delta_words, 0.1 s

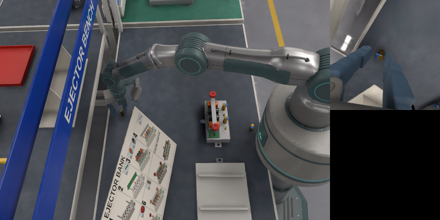R -260 1192 809, 1 100 0, 94 0 35, 35. Base. Camera 1227, -5 83 56, 100 6 0

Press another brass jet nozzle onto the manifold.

R left 2 down 5 tipaway 0 B500500500
